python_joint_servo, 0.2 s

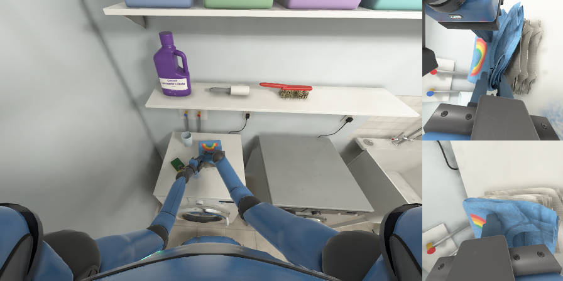R joints -21 23 57 -24 -39 124, 686 -43 85, 71 0 -71, -71 0 -71, 0. L joints -9 5 69 65 -19 -150, 622 64 87, 81 -43 -39, -43 1 -90, 23. Torso joints 841. Base. Camera 106 0 912, 63 0 -77, 0 -100 0
right.servo_j([-0.369, 0.397, 0.998, -0.416, -0.688, 2.169])
right.gripper.move(0.000)
left.servo_j([-0.155, 0.089, 1.206, 1.135, -0.334, -2.621])
left.gripper.move(0.023)
torso.move(0.841)
base.move(0.000, 0.000, 0.000)

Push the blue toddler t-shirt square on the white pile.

right.servo_j([-0.368, 0.400, 0.990, -0.414, -0.685, 2.168])
left.servo_j([-0.157, 0.093, 1.210, 1.112, -0.336, -2.597])
left.gripper.move(0.028)
